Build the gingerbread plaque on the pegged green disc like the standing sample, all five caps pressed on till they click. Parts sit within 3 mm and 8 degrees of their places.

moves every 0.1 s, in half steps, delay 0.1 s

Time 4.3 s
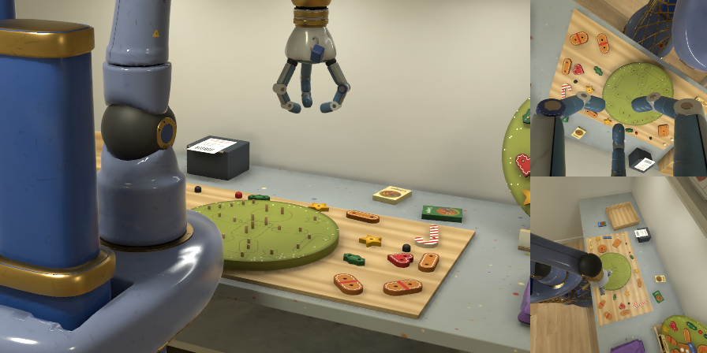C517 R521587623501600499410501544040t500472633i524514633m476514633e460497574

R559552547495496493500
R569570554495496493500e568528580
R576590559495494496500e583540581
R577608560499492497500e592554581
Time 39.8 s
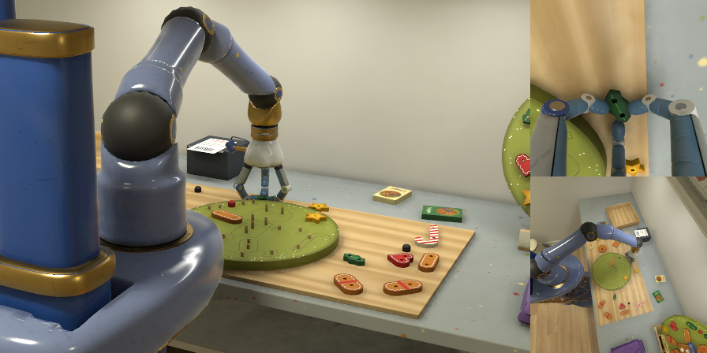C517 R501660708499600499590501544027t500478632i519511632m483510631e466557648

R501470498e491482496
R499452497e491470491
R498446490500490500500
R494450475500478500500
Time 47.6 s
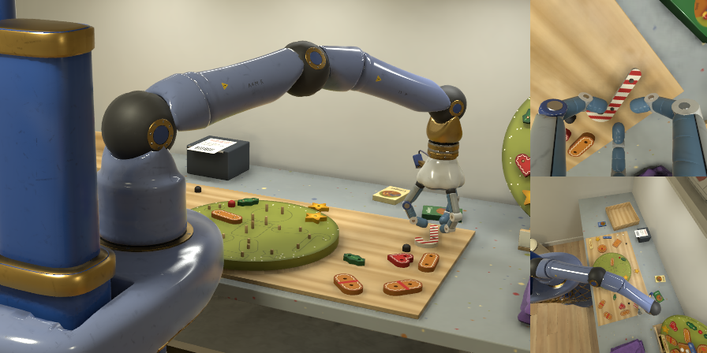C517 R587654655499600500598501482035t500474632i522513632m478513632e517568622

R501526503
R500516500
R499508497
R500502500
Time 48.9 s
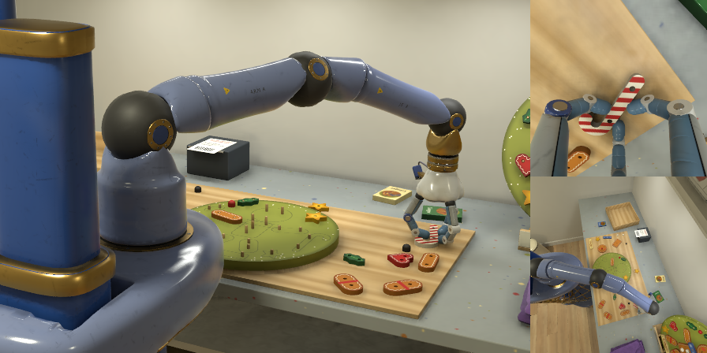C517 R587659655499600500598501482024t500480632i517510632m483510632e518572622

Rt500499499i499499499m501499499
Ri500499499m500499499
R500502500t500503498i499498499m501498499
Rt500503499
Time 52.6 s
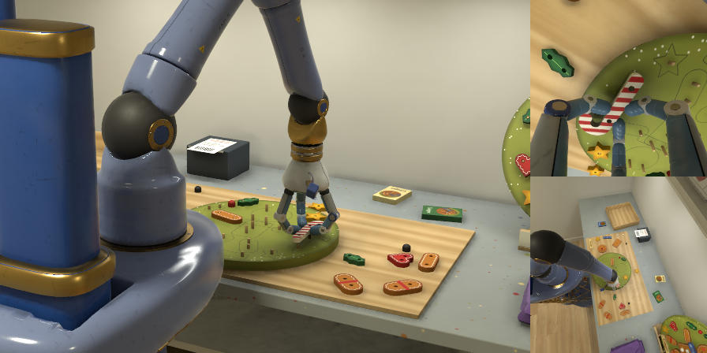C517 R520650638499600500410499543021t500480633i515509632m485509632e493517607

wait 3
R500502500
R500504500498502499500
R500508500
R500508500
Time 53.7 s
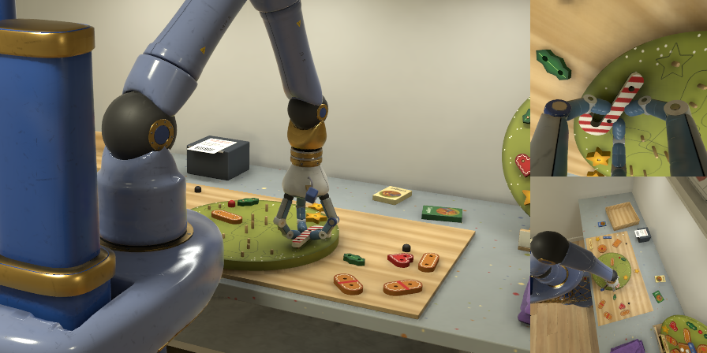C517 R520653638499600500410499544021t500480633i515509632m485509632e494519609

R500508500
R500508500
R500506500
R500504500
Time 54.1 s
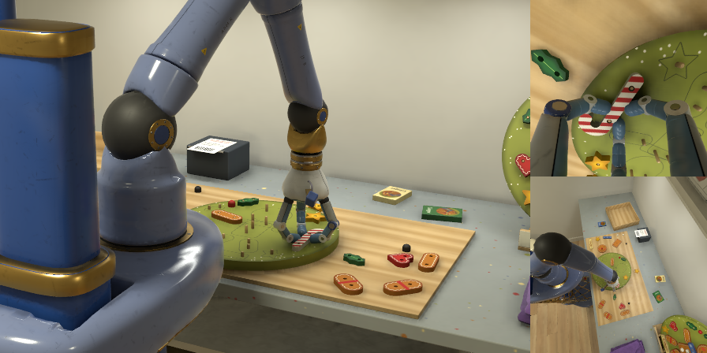C517 R520654638499600499410499544021t500480632i515509632m485509632e494520609

Ri500499500
hold
R500500500500502500500
hold
hold
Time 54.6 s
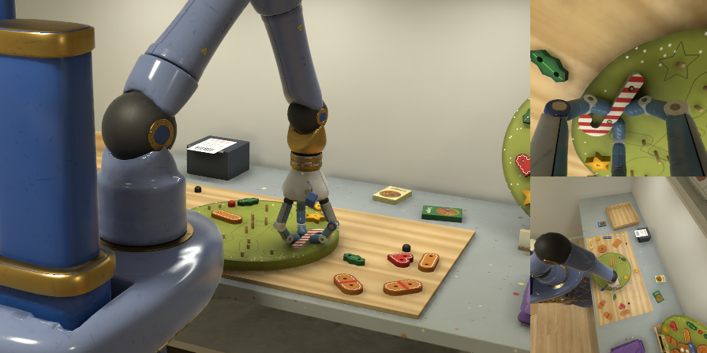C517 R520654638499600500410500545021t500480632i515509632m485509632e494520610

Rt500501500
Rt500500499i499500500m500499500
Rt500499500i501501500m499501500
Rt500498500i502501500m498501500
Rt500497500i503501500m497501500
Ri503501500m497501500
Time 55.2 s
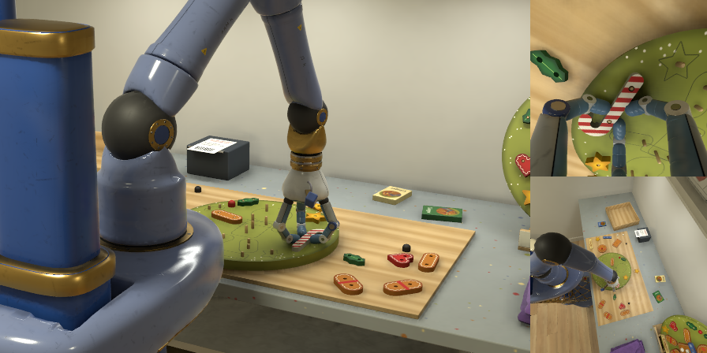C517 R520654638499600500410500545023t500479632i515510632m485510632e494520610

Rm498501500
hold
R499496502
R499488502
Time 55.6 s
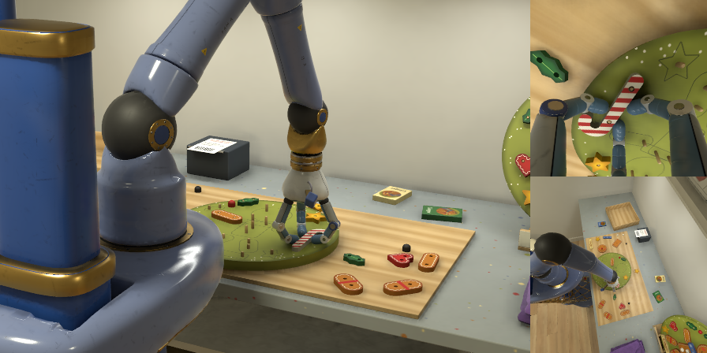C517 R520654638499600500411500545027t500476632i518511632m483511632e494520610

R503474499t500501500
R506462496i501501500m498501500
R506464496m498501501
R503480499t500500501m499500501
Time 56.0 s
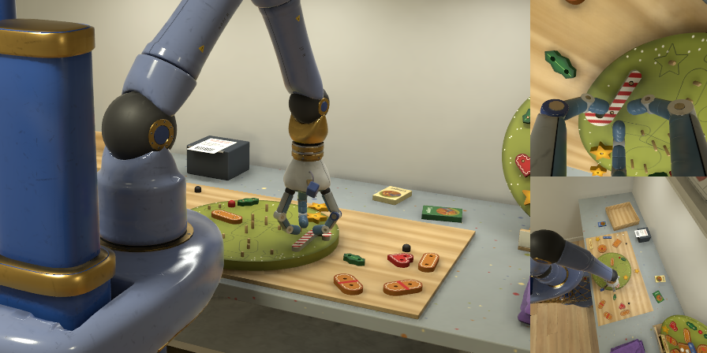C517 R521648638499600500410500545028t500477632i519511632m481511632e492517607

Ri501500501
hold
hold
R526494493500498500500t500495500i505503500m495503500e505502498
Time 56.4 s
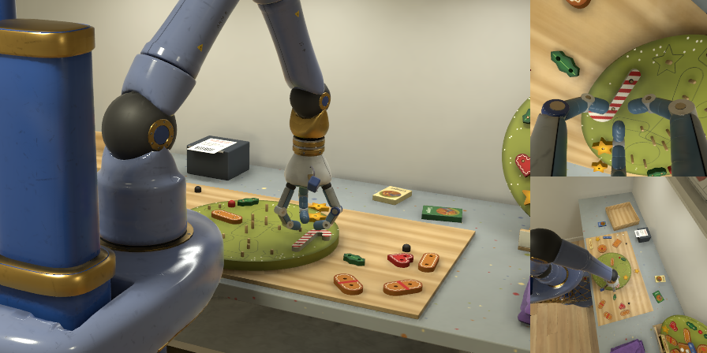C517 R521647638499600500410500545030t500477633i520511633m481511633e491516606

R552488485500496500500t500491501i508505500m492505500
R579492479500496500500t500492500
R595498475500494500500
R607500472500494500500t500499499
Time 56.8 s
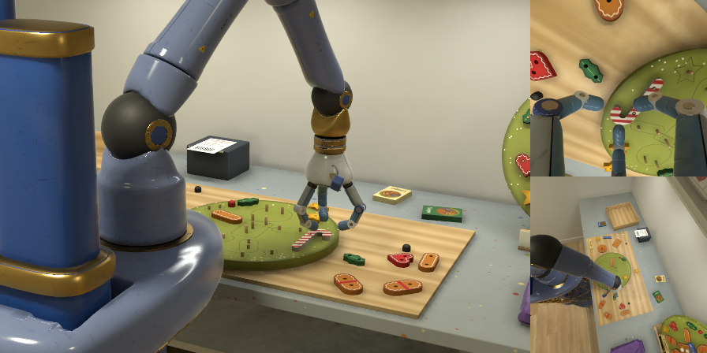C517 R533646635499600500409499542046t500469633i527516633m474516633e495517604

R610500471501494498500m499500500
R608500470501494498500
R608500470499494497500
R603502472498496499500
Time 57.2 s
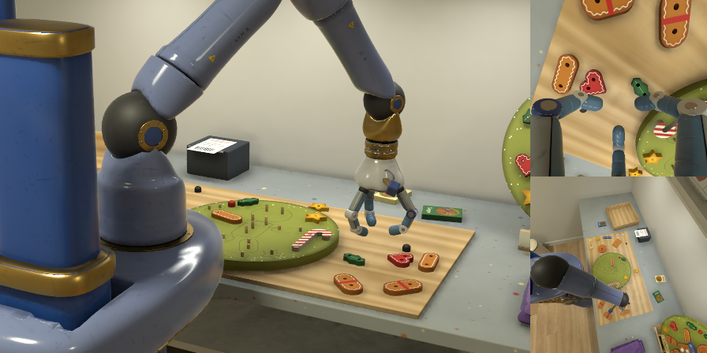C517 R556646629499600500407499538048t500468632i528516633m472516633e507524599

R593504474500496500500
R572512480501496498500
R551522487
R527524495
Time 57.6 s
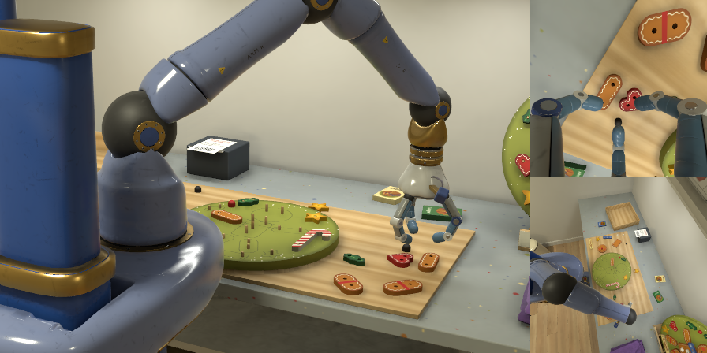C517 R574647624498600499406499535048t500468632i528516633m472516633e517533595

R510520498
R500512500
R500504500
hold
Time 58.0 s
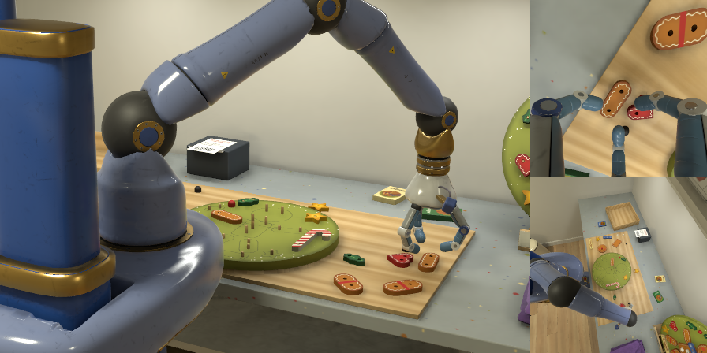C517 R576651623499600500406499535048t500468632i528516633m472516633e520537595

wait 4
R499498502
hold
hold
hold
R499510502
R497522505502502501500
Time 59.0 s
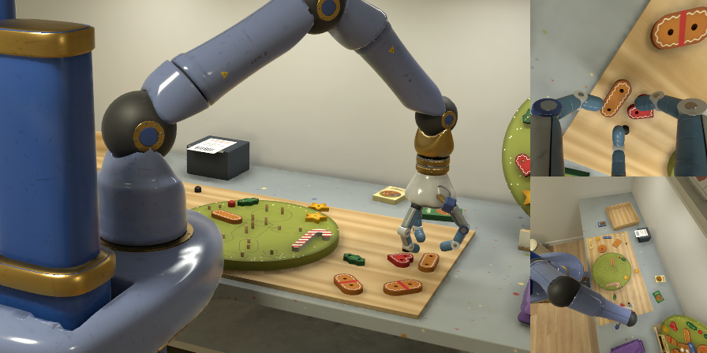C517 R576651623499600500406500535048t500468632i528516633m472516633e520537596

R497530505
R499532502500502500500
R500526500
R500518500
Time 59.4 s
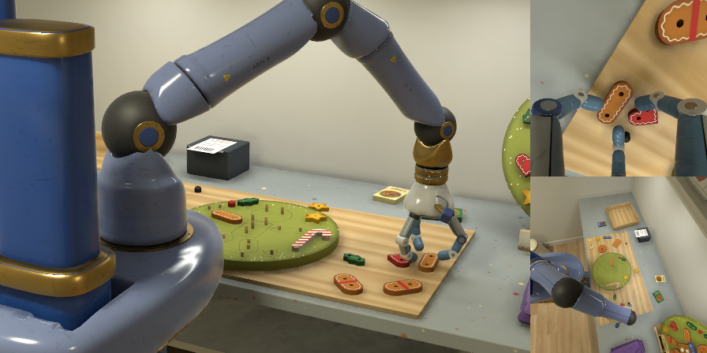C517 R576656624499600500407499536048t500468632i528516633m472516633e522540597

R500508500
hold
hold
hold
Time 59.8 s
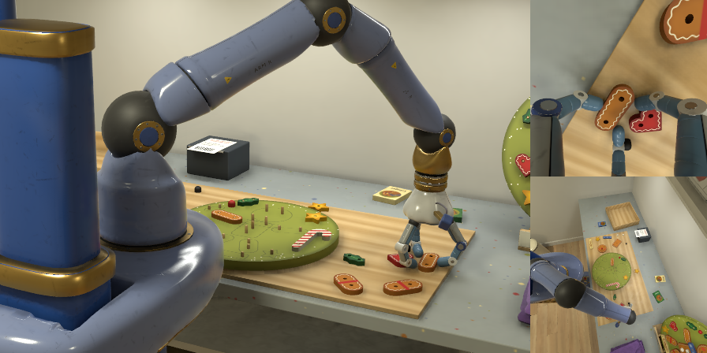C517 R576659624499600500407499536048t500468632i528516633m472516633e522542597

hold
Rt500504500i496497500m504498500
hold
Ri496497500m505497500
Rt500502500i499499499m501499499
Rt500503499i498499498m501499498
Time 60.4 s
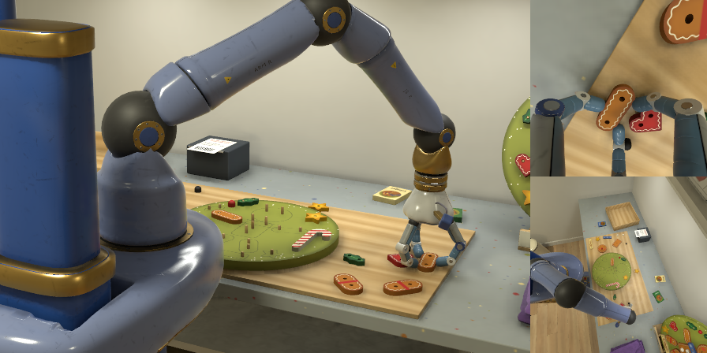C517 R576659624499600500407499536041t500471633i524514633m476514633e522542597

Ri499499499m501499499
hold
hold
hold
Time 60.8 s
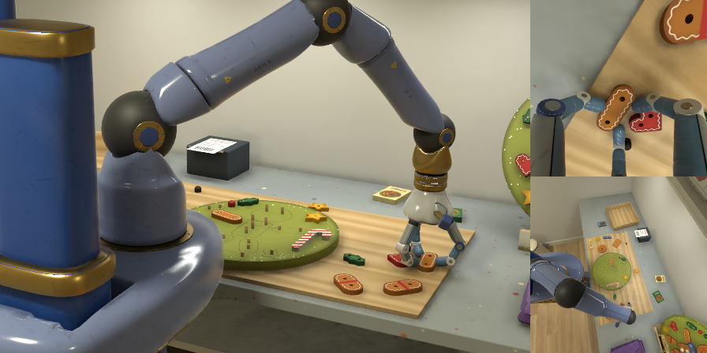C517 R576659624499600500407499536040t500472633i524514632m476515632e522542597

hold
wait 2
R500502500
R500504500
R500504500
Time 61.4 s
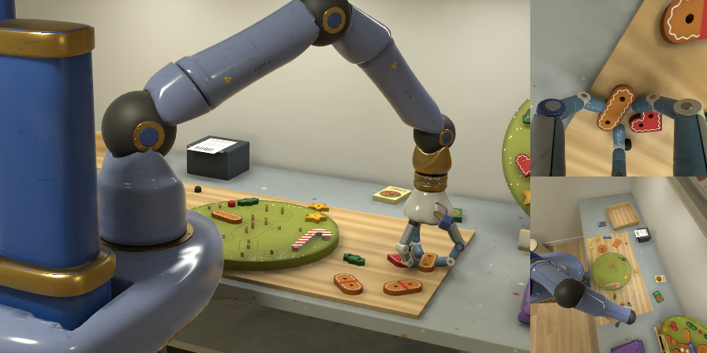C517 R576659624499600500407499536040t500472632i524514632m476515632e522542597

R500506500
R498498499
R498486499e491490505
R500468500
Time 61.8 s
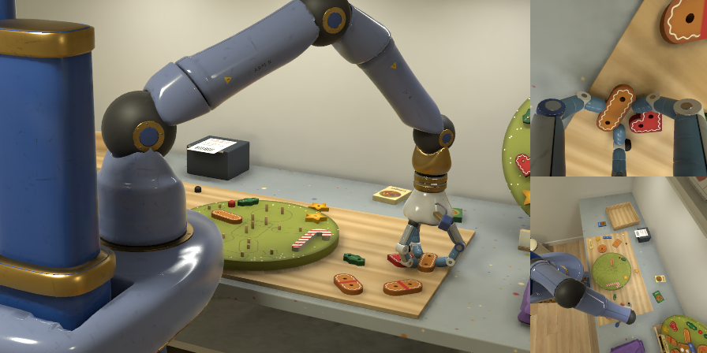C517 R576659624499600500407499536040t500472632i524514632m476515632e522542597

R499450502i500499500m500497499
R489446504500508500500
R474452512500518500500
R454464522500530500500
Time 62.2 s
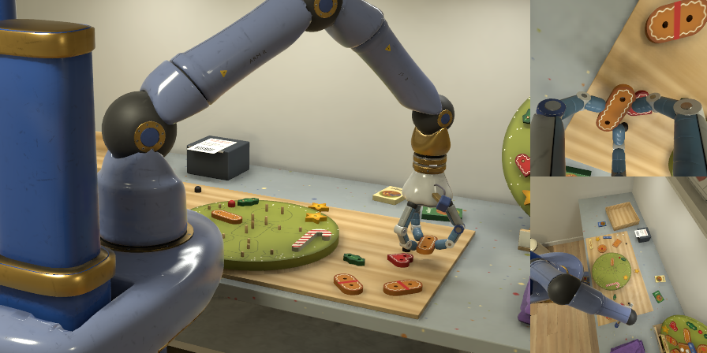C517 R574649625500600500408499540040t500472632i524514632m476514632e519536597

R432480534500544500500
R415490543499556502500
R403496548499562502500
R398498548499564502500
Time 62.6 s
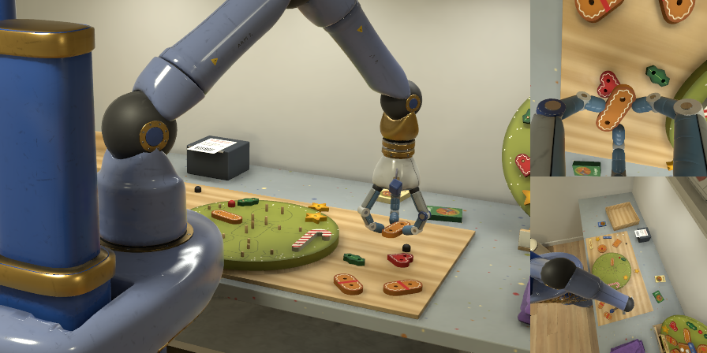C517 R559645632500600500427500569040t500472633i524514632m476514632e509528602

R398498548500566500500
R398498548502566501500
R398500550501566503500
R400500549501564503500e428486543
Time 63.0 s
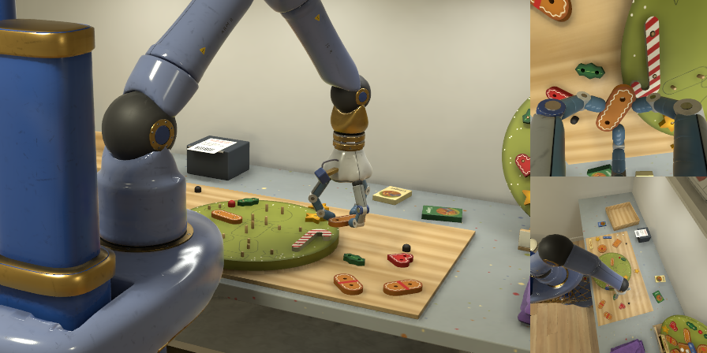C517 R537645643500600501467499595040t500472633i524514632m476514632e495522611

R404500547499562502500e427490540
R415502541499554502500
R436512531499542502500
R459520520500528500500
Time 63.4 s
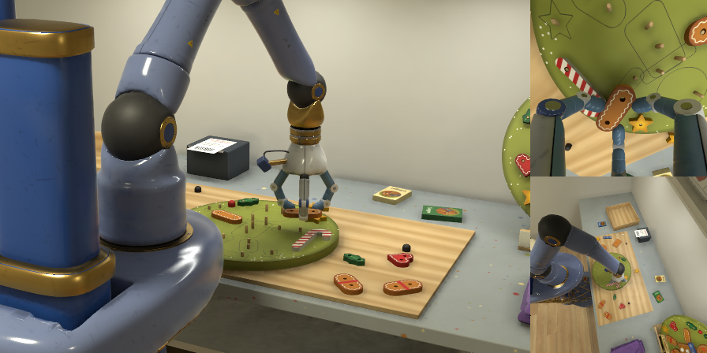C517 R519646652500600500509500600040t500472633i524514632m476514632e481519619

R480522510500514500500
R491514505
R497506501
hold
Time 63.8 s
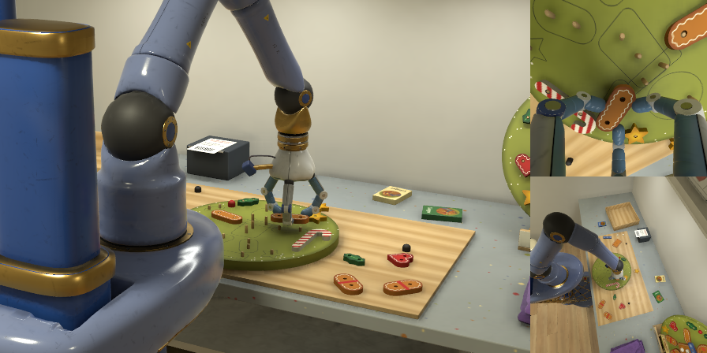C517 R514649654500600500519500598040t500472633i524514632m476514632e478521622

R501500498
hold
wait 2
R501502498
R502506496500502500500
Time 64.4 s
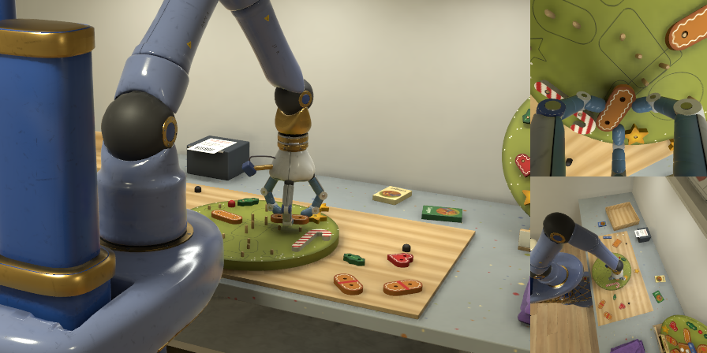C517 R514650654500600500518500598040t500472633i524514632m476514632e478521622

R500508496
R500508496500502500500m501499500
R501508498
R501508498
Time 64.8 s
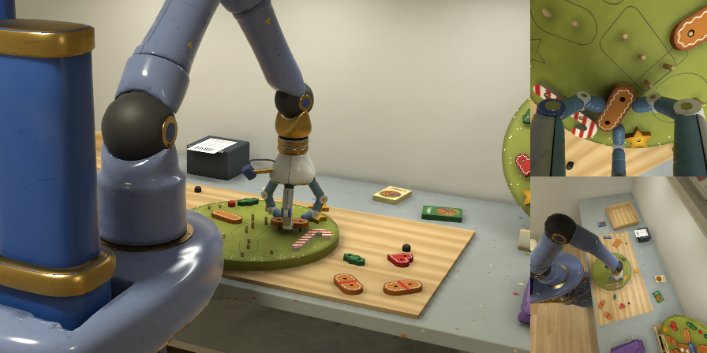C517 R515651653499600500520500598040t500472632i524514632m476514632e479522623

R500508500
R500508500
R500510500
R500510500
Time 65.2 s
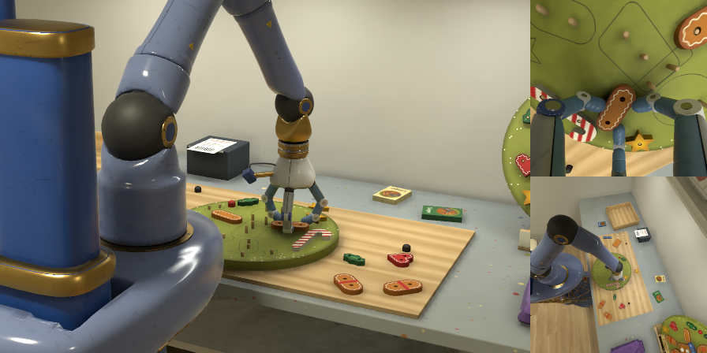C517 R515653653500600500520500598040t500472632i524514632m476515633e480523623

R500506500
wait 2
Rt500501500m500499500
Rt500499500i499500500m501500500
Ri501501500m499501500
Rt500498500i502501500m498501500
Rt500498500i503501500m497501500
Rt500497501i503501501m497501501
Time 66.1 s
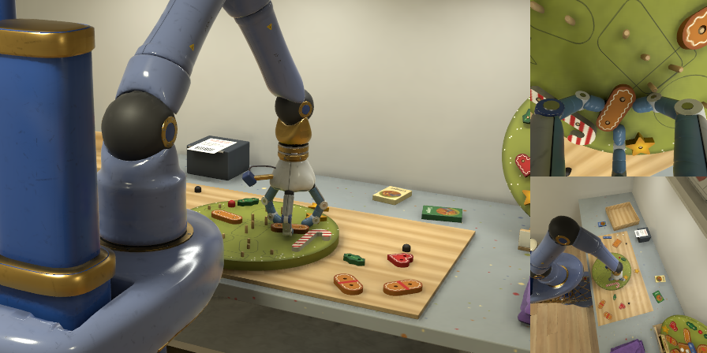C517 R515654653500600500520500598044t500470633i525515632m475516632e480524624

Rm497501501
Ri502501500
R500496500t500499500i502501500m498501501
R500490500t500499500i502501500
R501478498500502500500
R504464495
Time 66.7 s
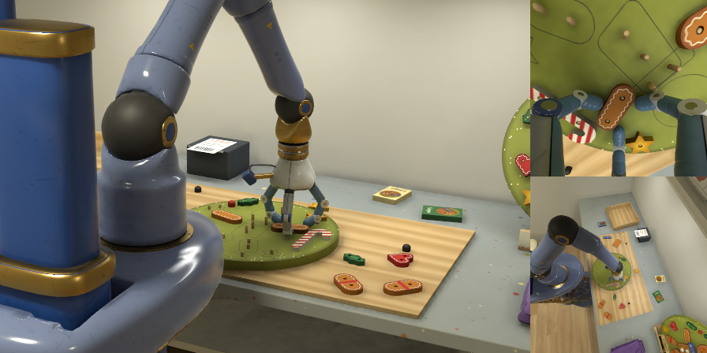C517 R515653653500600500520500598049t500468633i528516633m472517634e480523623

R504464495500502500500
Rm500499499
R500496500
hold
